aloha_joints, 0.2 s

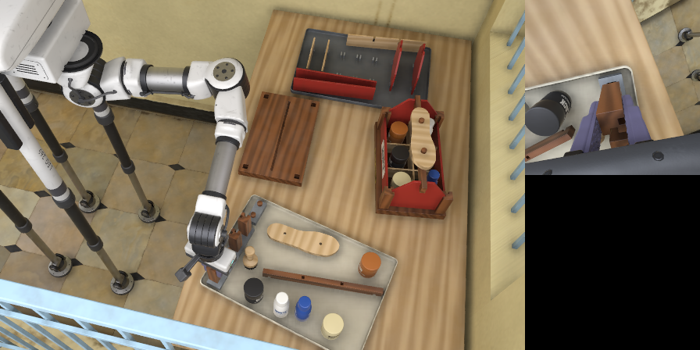R joints -11 99 99 101 83 80 16, 637 -321 92, 0 0 -100, -97 25 0, 25. Torso joints 609. Base. Camera 857 -741 1279, -12 51 -85, 98 22 0
[-0.190, 1.720, 1.730, 1.767, 1.449, 1.389, 0.272, 0.23, 0.609, 0.000, 0.000, 0.000]

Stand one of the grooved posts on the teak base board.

[-0.211, 1.792, 1.644, 1.767, 1.362, 1.459, 0.307, 0.00, 0.609, 0.000, 0.000, 0.000]
